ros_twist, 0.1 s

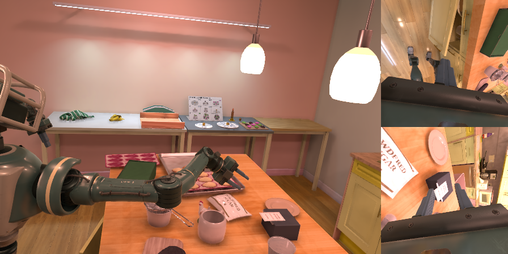R 438 -779 189, 26 -79 -55, 18 -52 84, 44. L 512 182 196, 2 -42 -91, 5 -90 42, 0. Base. Camera -692 -708 730, 95 14 -28, 17 -98 8

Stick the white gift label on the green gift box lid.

right_twist: {linear: {x: 0.000, y: 0.000, z: 0.000}, angular: {x: 0.00, y: 0.00, z: 0.00}}
right_gripper: {position: 0.044}
left_twist: {linear: {x: 0.000, y: 0.000, z: 0.000}, angular: {x: 0.00, y: 0.00, z: 0.00}}
left_gripper: {position: 0.000}
cmd_vel: {linear: {x: -0.082, y: -0.122}, angular: {z: 0.00}}
